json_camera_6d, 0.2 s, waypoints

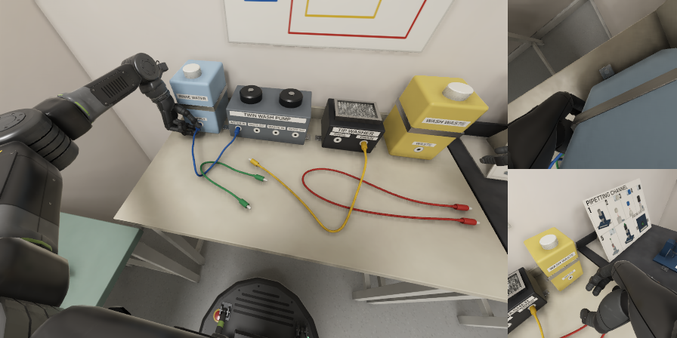R 446 -22 341, -29 1 96, 94 -21 29, 29, tips 15 25 124, 24 69 125, 6 69 125, -10 41 66, -22 39 60. L -199 -150 662, 85 39 37, 53 -54 -65, 7, tips 10 -40 122, 26 -61 126, 5 -62 126, -10 -43 56, -22 -42 50. Base. Head 12 46. Camera 484, -2 -60 -80
{"right": {"position": [0.446, -0.022, 0.341], "rotation": [-0.201, -0.978, -0.049, 0.935, -0.207, 0.288], "gripper": 0.029, "thumb": [0.015, 0.025, 0.124], "index": [0.024, 0.069, 0.125], "middle": [0.006, 0.069, 0.125], "ring": [-0.010, 0.041, 0.066], "little": [-0.022, 0.039, 0.060]}, "left": {"position": [-0.199, -0.150, 0.662], "rotation": [0.054, -0.747, 0.663, 0.529, -0.542, -0.653], "gripper": 0.007, "thumb": [0.010, -0.040, 0.122], "index": [0.026, -0.061, 0.126], "middle": [0.005, -0.062, 0.126], "ring": [-0.010, -0.043, 0.056], "little": [-0.022, -0.042, 0.050]}, "base": [0.000, 0.000, 0.000], "head": [0.201, 0.800]}

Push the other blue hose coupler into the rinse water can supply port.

{"right": {"position": [0.447, -0.022, 0.343], "rotation": [-0.200, -0.979, -0.046, 0.935, -0.205, 0.290], "gripper": 0.029, "thumb": [0.015, 0.024, 0.124], "index": [0.024, 0.070, 0.125], "middle": [0.006, 0.069, 0.125], "ring": [-0.010, 0.041, 0.066], "little": [-0.021, 0.039, 0.059]}, "left": {"position": [-0.192, -0.165, 0.665], "rotation": [0.051, -0.761, 0.646, 0.519, -0.533, -0.668], "gripper": 0.000, "thumb": [0.019, -0.068, 0.108], "index": [0.021, -0.041, 0.119], "middle": [0.005, -0.045, 0.117], "ring": [-0.010, -0.044, 0.055], "little": [-0.021, -0.041, 0.051]}, "base": [0.000, 0.000, 0.000], "head": [0.201, 0.800]}
